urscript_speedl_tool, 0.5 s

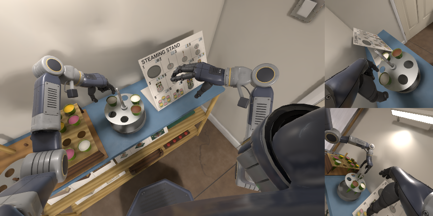R 87 422 362, -55 82 17, -78 -57 25, 96, tips 15 -12 123, 21 106 124, 4 106 125, -13 107 122, -28 104 102. L -262 544 414, -1 100 0, -83 -1 -55, 45, tips 15 -6 124, 15 -88 126, 6 -43 74, -10 -40 66, -21 -39 59. Base. Camera 735, 0 84 54, 100 0 0

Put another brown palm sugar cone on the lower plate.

speedl(in_tool([0.000, 0.000, 0.000, 0.00, 0.00, 0.00]), a=5) # right
rq_move(0) # right
set_thumb([0.000, 0.000, 0.000]) # right
set_index([0.000, 0.000, 0.000]) # right
set_middle([0.000, 0.000, 0.000]) # right
set_ring([0.000, 0.000, 0.000]) # right
set_little([0.000, 0.000, 0.000]) # right
speedl(in_tool([-0.072, 0.194, 0.015, 0.01, 0.01, -0.70]), a=5) # left
rq_move(137) # left
set_thumb([0.000, 0.000, 0.000]) # left
set_index([0.000, 0.000, 0.000]) # left
set_middle([0.000, 0.000, 0.000]) # left
set_ring([0.000, 0.000, 0.000]) # left
set_little([0.000, 0.000, 0.000]) # left
set_base([0.000, 0.000, 0.000])
